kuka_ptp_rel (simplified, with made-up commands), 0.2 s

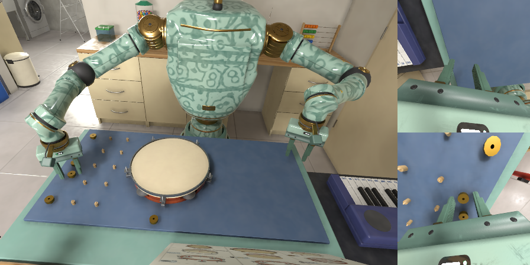R joints 56 55 -44 78 101 -110 19, 530 -450 33, 0 0 -100, 50 -87 0, 41. L joints 71 61 -64 116 116 -117 68, 450 296 109, 1 1 -100, -39 -92 -1, 42. Torso joints 255. Base. Camera 991 -28 603, -78 -1 -62, -5 100 5

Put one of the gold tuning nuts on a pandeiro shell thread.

R: PTP_REL {A1 0.00, A2 0.05, A3 -0.01, A4 0.04, A5 0.06, A6 -0.04, A7 0.03}
